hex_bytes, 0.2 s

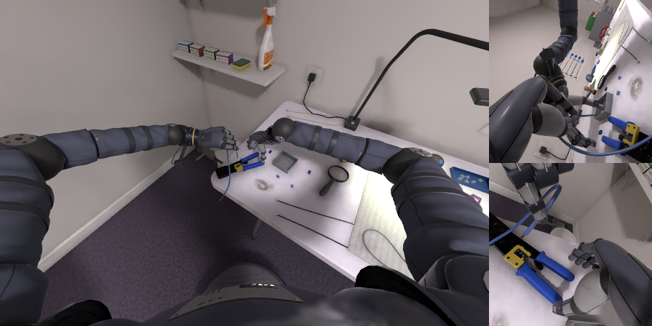R 53 525 468, 0 100 -1, -54 1 84, 75, tips 14 2 125, 21 92 125, 4 92 125, -12 92 122, -28 92 108. L -37 451 428, 69 66 31, -72 57 39, 0, tips 14 -41 124, 17 -53 126, 7 -45 62, -10 -43 56, -22 -42 51. Base. Head -6 52. Camera 1321, 0 78 62, 100 0 0

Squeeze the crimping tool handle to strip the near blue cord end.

8008008008008008003958008008008008008008008008008008008008008008007B97C576B7BD7F6620FFF800800800800800800800800800800800800800800800800800800800800
